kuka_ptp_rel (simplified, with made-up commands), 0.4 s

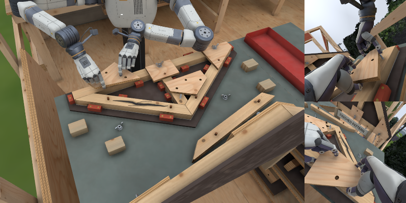R joints 110 52 -108 102 97 -48 24, 579 -163 95, -9 15 -99, 87 49 0, 46, tips 15 5 125, 15 88 126, 6 45 62, -10 42 56, -22 42 51. L joints 73 23 -82 123 8 -83 78, 532 -57 93, 54 -19 -82, -77 26 -58, 33, tips 15 -14 124, 15 -79 125, 6 -44 74, -10 -40 66, -21 -39 60. Torso joints 600. Camera 1254 7 817, -60 6 -80, 9 100 1

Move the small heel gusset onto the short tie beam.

R: PTP_REL {A1 -3.06, A2 -3.78, A3 1.37, A4 -1.31, A5 6.17, A6 1.07, A7 -11.79}
R: GRIP(30.6)
L: PTP_REL {A1 -2.89, A2 -4.09, A3 -2.45, A4 4.48, A5 -5.97, A6 -19.13, A7 4.74}
L: GRIP(30.6)
L: SET_thumb({thumb_x -0.5, thumb_y -1.1, thumb_z 1.1})
